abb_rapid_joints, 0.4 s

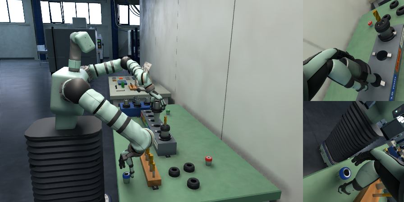R joints 76 104 -108 88 -64 91 14, 301 -514 60, 0 0 -100, -42 91 0, 66, tips 13 0 105, 20 79 106, 5 79 105. L joints 111 32 -92 93 88 -61 80, 527 -84 183, 0 0 -100, -84 53 1, 55, tips 13 -3 106, 20 -70 105, 6 -71 105. Torso joints 225. Camera 239 -1313 576, 19 95 -26, 98 -20 1
T_ROB_R: MoveAbsJ [75.8,103.6,-107.8,87.7,-64.1,90.9,14.0], vmax, fine, tool0;
T_ROB_R: g_MoveTo 66.1;
T_ROB_R: Set_thumb [12.8,0.0,104.6];
T_ROB_R: Set_index [19.7,78.6,105.6];
T_ROB_R: Set_middle [5.3,78.7,105.3];
T_ROB_L: MoveAbsJ [110.5,32.0,-91.7,92.5,87.7,-61.4,79.7], vmax, fine, tool0;
T_ROB_L: g_MoveTo 55.3;
T_ROB_L: Set_thumb [12.7,-2.8,105.7];
T_ROB_L: Set_index [20.2,-70.4,105.5];
T_ROB_L: Set_middle [5.8,-71.0,105.0];
Set_torso [225.2];

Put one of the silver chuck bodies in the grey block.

T_ROB_R: MoveAbsJ [75.7,103.7,-107.8,87.8,-64.1,90.9,13.9], vmax, fine, tool0;
T_ROB_R: g_MoveTo 66.0;
T_ROB_R: Set_thumb [12.9,-0.1,104.6];
T_ROB_R: Set_index [20.1,78.6,105.5];
T_ROB_R: Set_middle [5.0,78.4,105.3];
T_ROB_L: MoveAbsJ [110.5,31.6,-92.3,92.3,86.6,-60.7,80.1], vmax, fine, tool0;
T_ROB_L: g_MoveTo 40.6;
T_ROB_L: Set_thumb [14.9,-42.0,99.0];
T_ROB_L: Set_index [18.0,-48.3,101.6];
T_ROB_L: Set_middle [5.2,-50.7,99.1];
